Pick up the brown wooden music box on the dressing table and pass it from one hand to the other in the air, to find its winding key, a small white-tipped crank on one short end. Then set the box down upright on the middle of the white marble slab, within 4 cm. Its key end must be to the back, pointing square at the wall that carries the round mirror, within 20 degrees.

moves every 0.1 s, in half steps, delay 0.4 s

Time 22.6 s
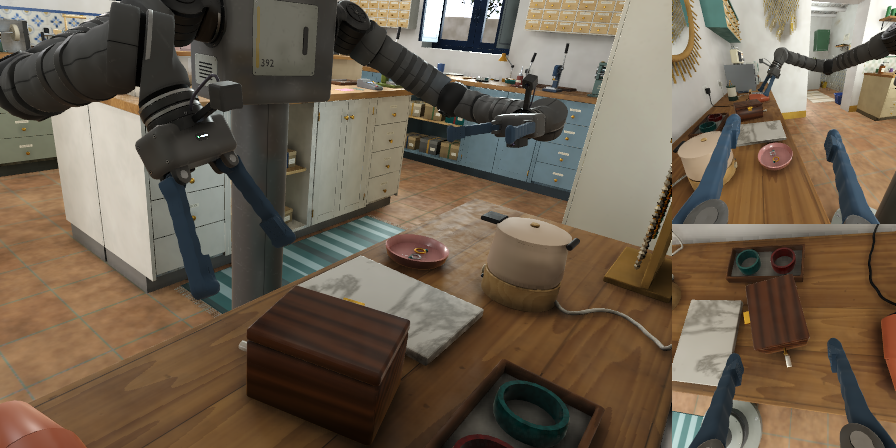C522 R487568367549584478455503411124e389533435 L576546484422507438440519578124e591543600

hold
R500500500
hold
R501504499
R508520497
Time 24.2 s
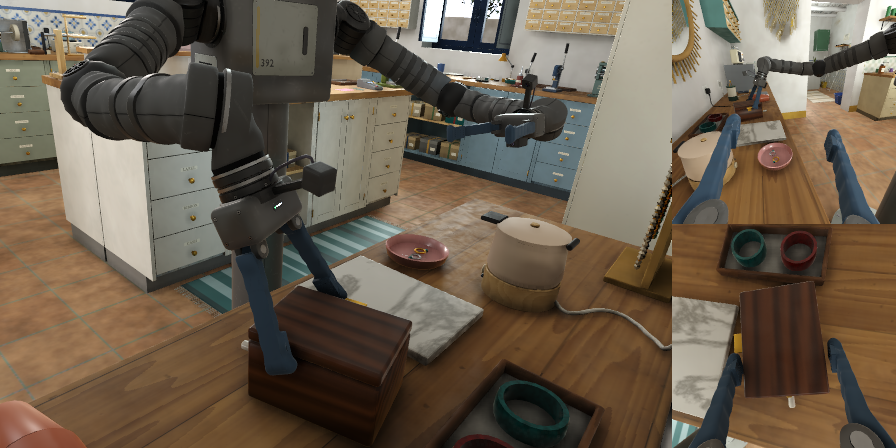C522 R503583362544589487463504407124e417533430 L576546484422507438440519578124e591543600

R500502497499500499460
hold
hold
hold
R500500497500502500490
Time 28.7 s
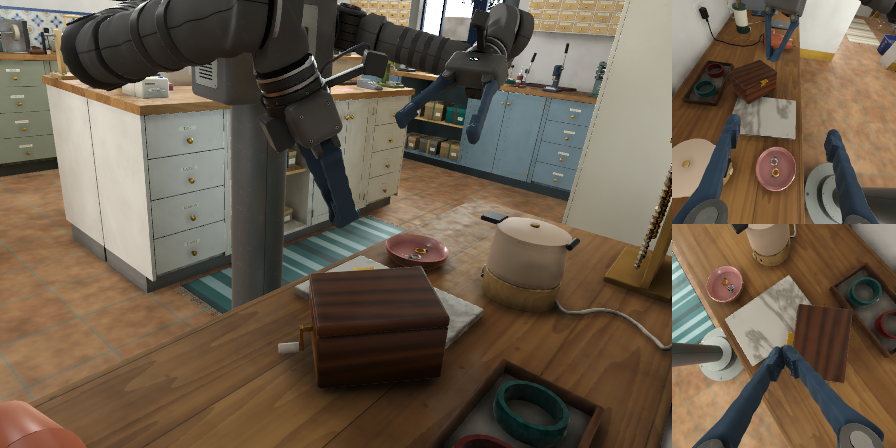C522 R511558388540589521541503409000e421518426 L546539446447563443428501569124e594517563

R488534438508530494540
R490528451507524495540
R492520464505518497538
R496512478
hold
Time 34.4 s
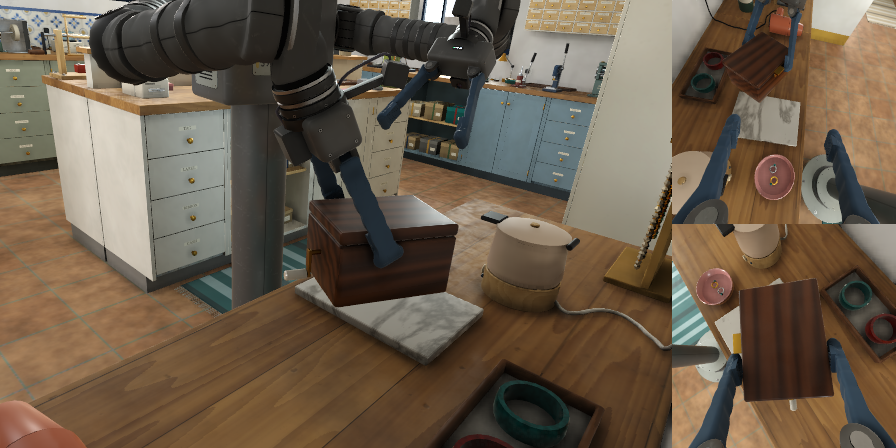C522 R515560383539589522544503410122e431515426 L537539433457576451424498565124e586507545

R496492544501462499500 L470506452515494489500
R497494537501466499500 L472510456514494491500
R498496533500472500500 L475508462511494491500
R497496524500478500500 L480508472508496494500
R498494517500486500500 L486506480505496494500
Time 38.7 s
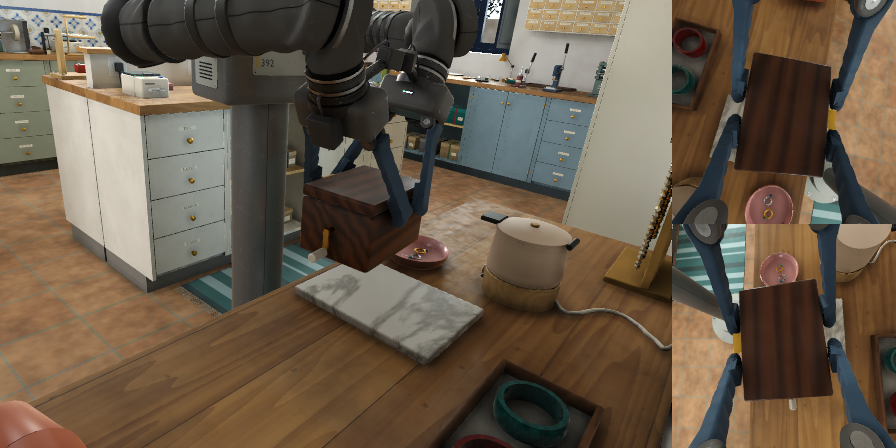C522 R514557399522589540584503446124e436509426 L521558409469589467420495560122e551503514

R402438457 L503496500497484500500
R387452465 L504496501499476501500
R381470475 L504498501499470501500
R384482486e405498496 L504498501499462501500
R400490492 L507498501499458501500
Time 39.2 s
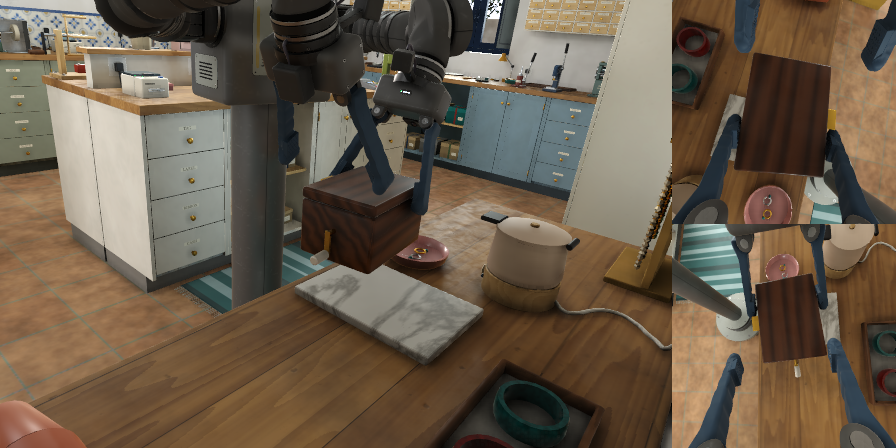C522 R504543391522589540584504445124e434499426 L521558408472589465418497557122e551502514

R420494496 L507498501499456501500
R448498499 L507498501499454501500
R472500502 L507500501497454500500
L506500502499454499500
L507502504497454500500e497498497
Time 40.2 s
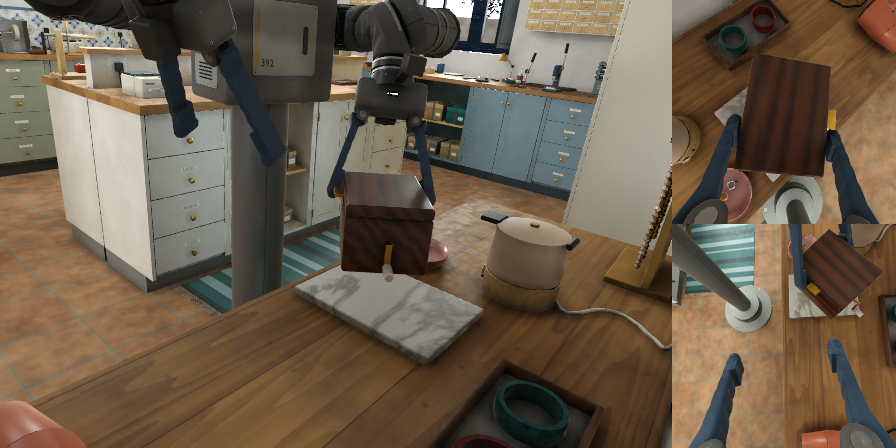C522 R475537386522589540584504446124e410495425 L523559409498589454400497498122e556501516

L507510504497454500500
L507512504497456500500
L507516504499454499500
L504524504499456499500
L504532504499456499500
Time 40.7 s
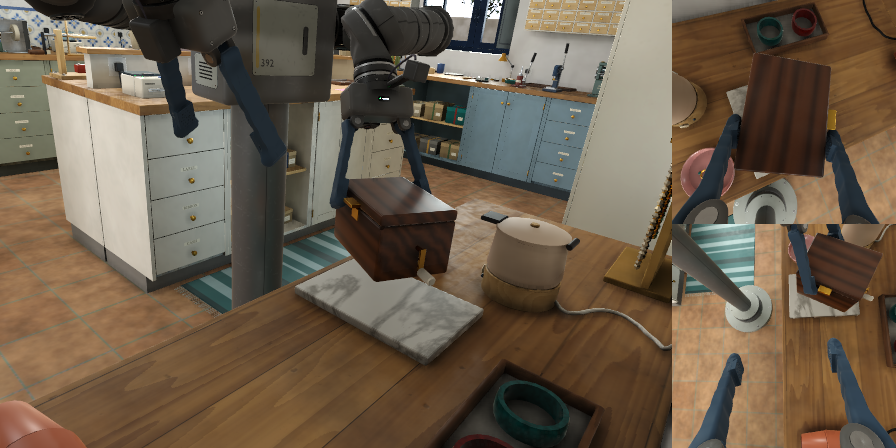C522 R475537386522589540584504446124e410495425 L524561409514589456407496464122e551500514

L504546504499462499500
L504556504499470499500
L503560503499482499500
L501552501499490499500
L499538501
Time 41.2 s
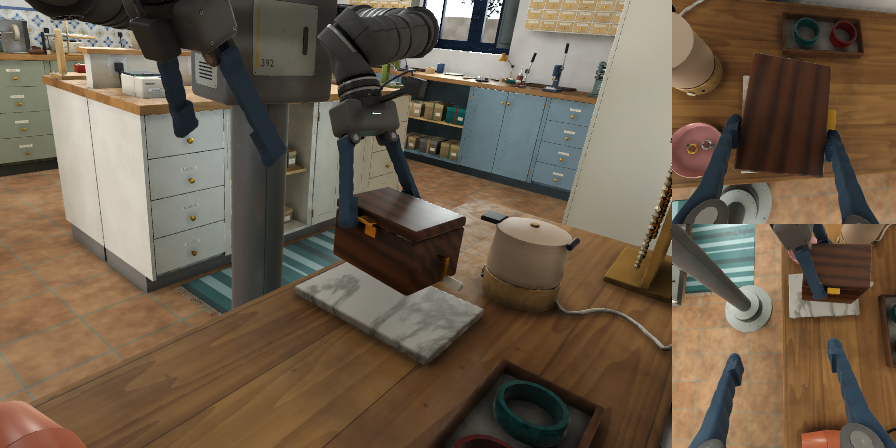C522 R475537386522589540584504446124e410495425 L526567410528589463425496434122e543501510

L497524500
R500500500 L497514500
L500506500
L500504500
hold
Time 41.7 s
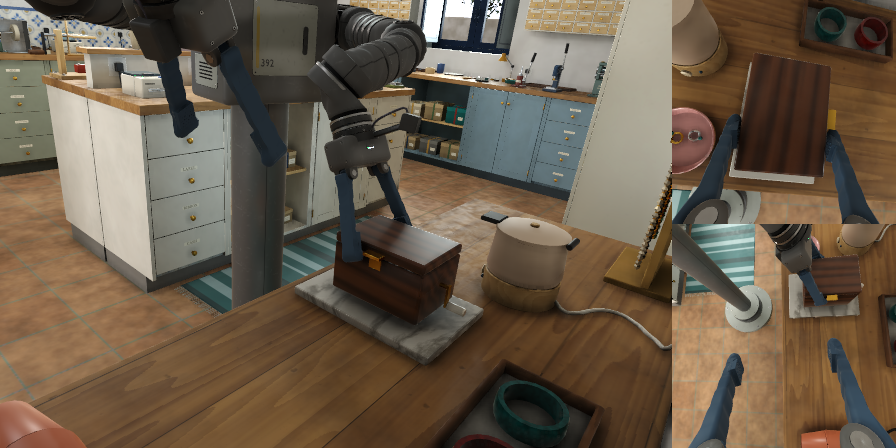C522 R475537386522589540584504446124e410495425 L526579411532589467433496426122e538508509

hold
hold
hold
hold
L499494501
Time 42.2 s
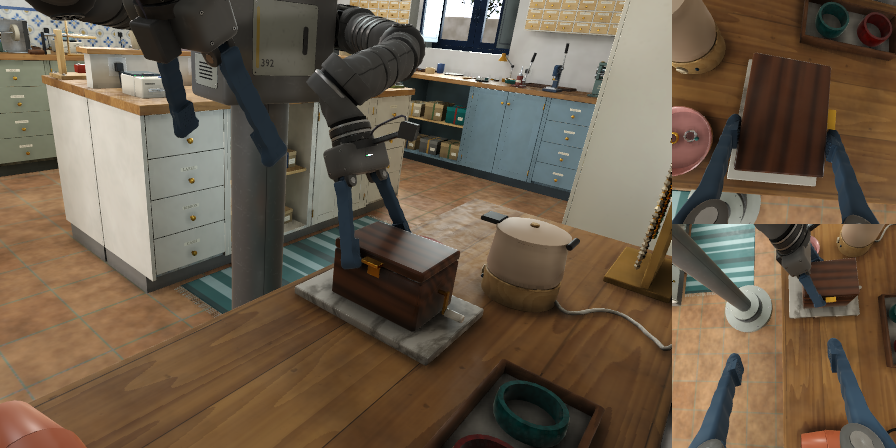C522 R475537386522589540584504446124e410495425 L526581411532589467433496426122e537510509

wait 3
L500494500499500499510
hold
L497492500
L492484506
L484474515
L475454526
L463438536
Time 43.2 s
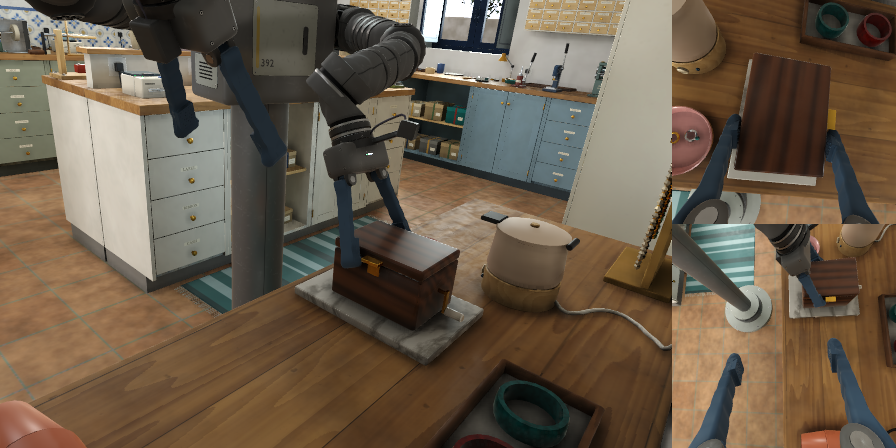C522 R475537386522589540584504446124e410495425 L526581411532589466433496426124e537510509

L453426547
L448420553
L445422553
L449428549
L459444541e502462504
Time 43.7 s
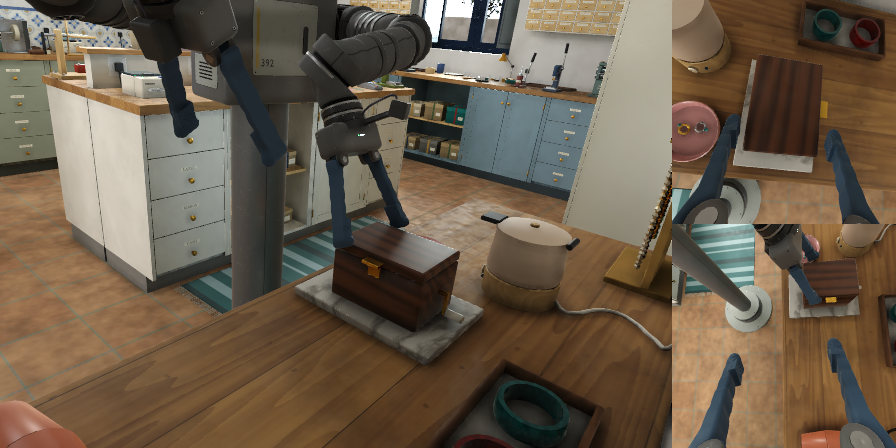C522 R475537386522589540584504446124e410495425 L522573414533588466433496426124e541504509

L468458530
L481478518
L491490508
L497498503
hold
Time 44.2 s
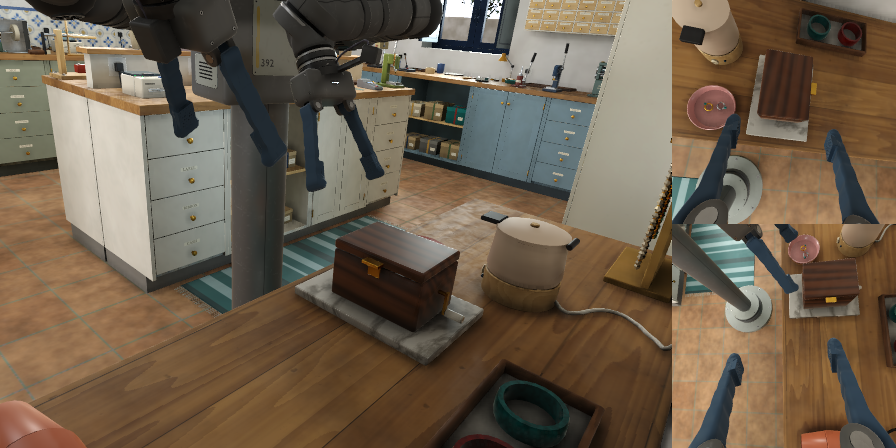C522 R475537386522589540584504446124e410495425 L511557425533588465433496426124e544491511

hold
hold
hold
L501502499
hold
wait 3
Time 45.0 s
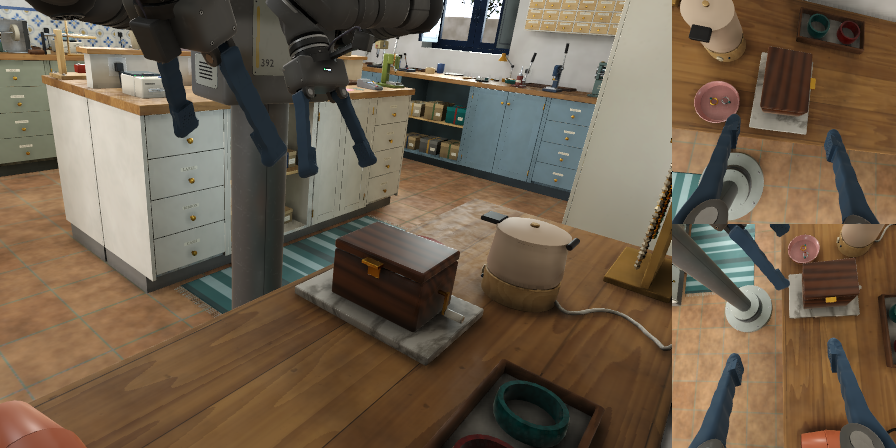C522 R475537386522589540584504446124e410495425 L509554427532588466433496426124e544490511

hold
hold
hold
hold
hold
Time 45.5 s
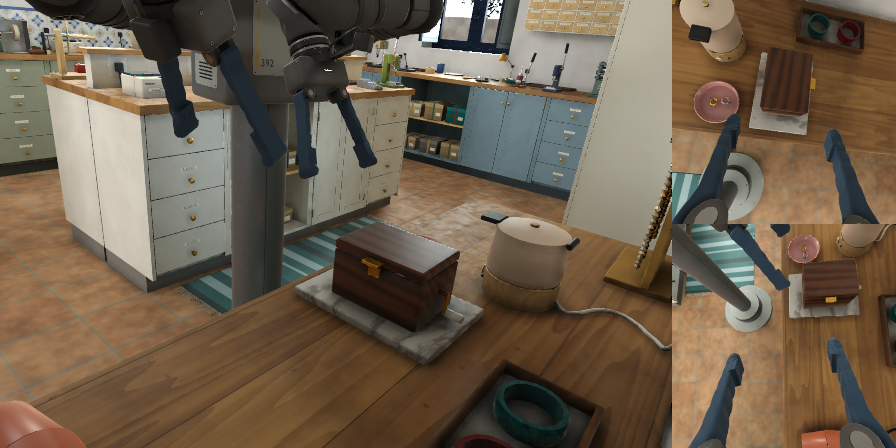C522 R475537386522589540584504446124e410495425 L509554427532588466433496426124e544490511

hold
hold
hold
hold
hold
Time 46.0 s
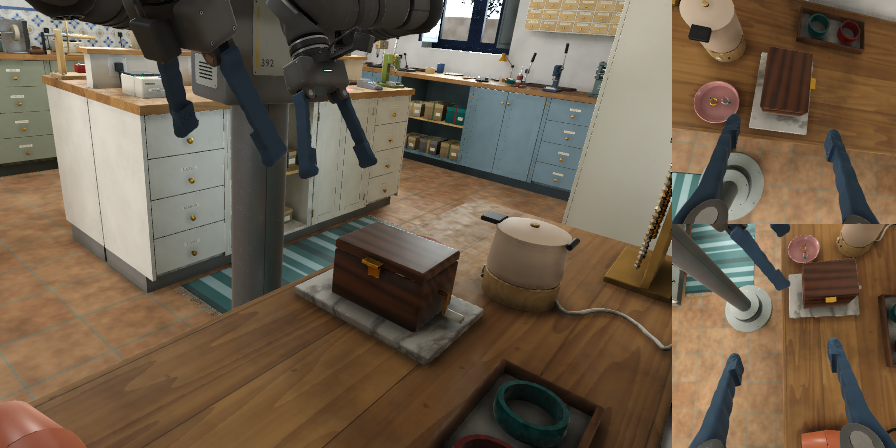C522 R475537386522589540584504446124e410495425 L509554427532588466433496426124e544490511

done
